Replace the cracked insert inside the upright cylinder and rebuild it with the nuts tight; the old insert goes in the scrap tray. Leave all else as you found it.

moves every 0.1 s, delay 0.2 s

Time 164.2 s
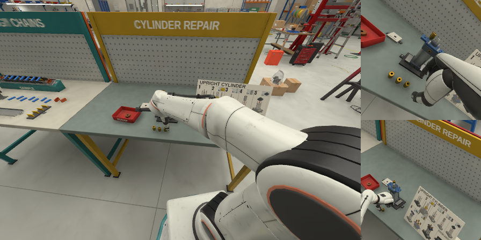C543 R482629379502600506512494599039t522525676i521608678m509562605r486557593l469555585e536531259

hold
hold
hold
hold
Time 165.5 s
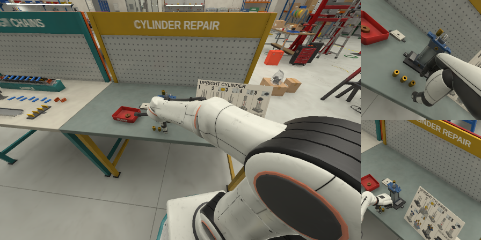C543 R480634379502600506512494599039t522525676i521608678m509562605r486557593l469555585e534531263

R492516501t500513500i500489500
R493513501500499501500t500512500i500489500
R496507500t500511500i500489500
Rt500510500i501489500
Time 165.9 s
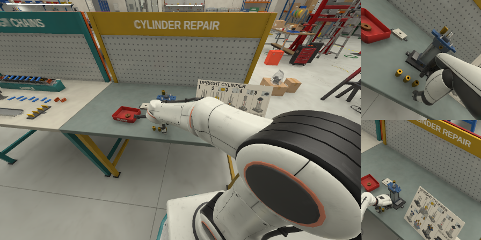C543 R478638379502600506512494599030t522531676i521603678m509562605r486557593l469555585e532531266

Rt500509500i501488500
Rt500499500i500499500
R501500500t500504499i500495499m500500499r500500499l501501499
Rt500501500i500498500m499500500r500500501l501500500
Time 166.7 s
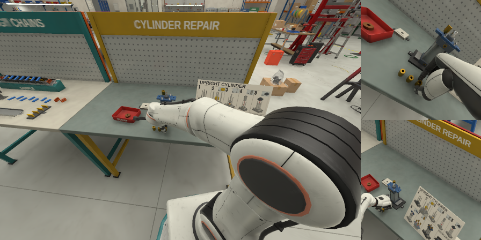C543 R476640379501600506511494599006t522546676i522585678m509562605r486557594l470555584e531531267

R501477500500501500500t501516495i502483494m501500495l501500496
R502463503500502500500t502517494i503484494r500500496l501501496
R503454508500504500500t502518494i503484494m500500495r500500496l501501496
R504449513500507500500m500500496r500500496
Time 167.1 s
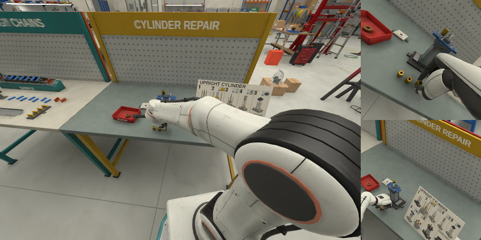C543 R477636379501600506512494599003t521548676i522583678m509562603r486557591l470556582e532531265

R505449517499510500500t502517495m500500496r500500496l500501497
R506450522499513500500m500500496r500501496l500501497
R507450526500515499500m500500496r499501496l500501497
R508452528500516499500m500500496r499501496l500501497
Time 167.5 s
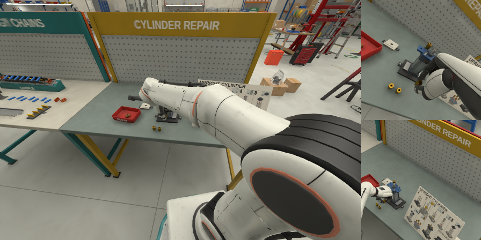C543 R478615385501600506522494597003t521549676i523583677m509563597r486557586l470557578e533531264

R509454529500517499500m500500496r499501497l500501497
R509460530500517499500m500501496r500501497
R508467528500515499500
R506483520500511500500m500501498r500502499l500501499
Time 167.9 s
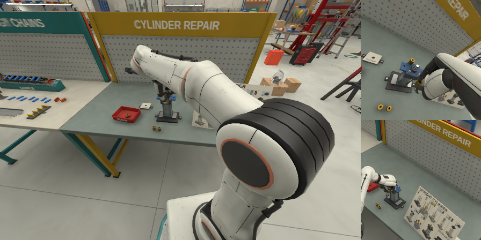C543 R481594396502600505544494589003t521549676i523583677m509563592r486558582l469558574e526532274

R504499512500507500500
R502513505
R501519501r499502499
R501513499
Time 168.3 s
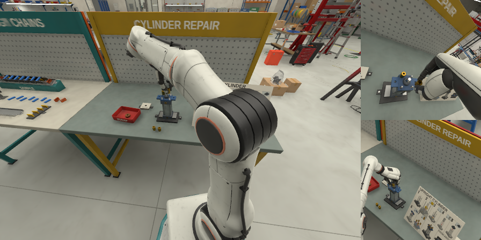C543 R484587406503600504560495580003t521549676i523583677m509564589r486560580l469560572e520535285

R501503499
hold
hold
hold
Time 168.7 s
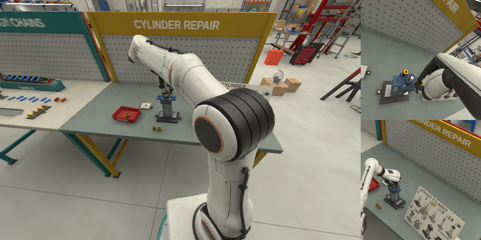C543 R484592406504600504559495580003t521549676i523583677m509564589r485561579l469560572e520535285

R502500499
R502502498
R502504498
R501507499
R501508499
R501508499
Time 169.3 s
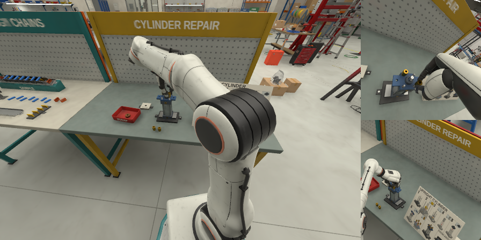C543 R484593405504600504559494580003t521549676i523583677m509564589r485561579l469560572e520534285

hold
Rt503517495
hold
hold
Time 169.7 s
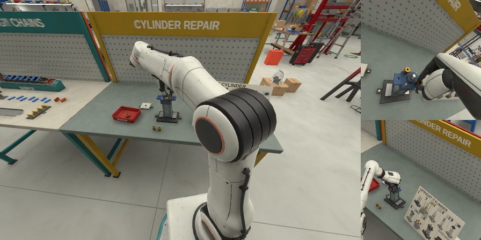C543 R484596405504600504559495580003t521549676i523583677m509564589r485561579l469560572e520534285

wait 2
R501499499t502513496i501488496
R501500499t501504499i501496499
Rt500499500i500501500
Rt500499500i500501500
Rt500498500i500502500
Rt500498500i500502500
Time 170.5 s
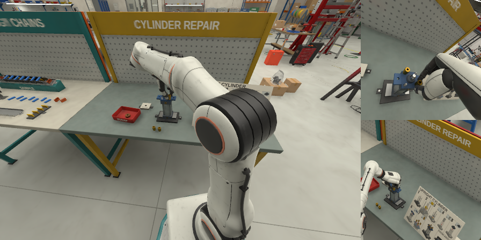C543 R484596405504600504559494580006t522547676i523585678m509564589r485561579l469560572e520534285

Rt500494500i499506500m500499502r500499502l500499502
Rt500489500i499512500m500500503r500500505l500500504
Rt500484500i499516500m500498510r500497508l500498505
Rt500484500i499517500m500499506r500499504l502497508
Rm499498511r501496506l501498505
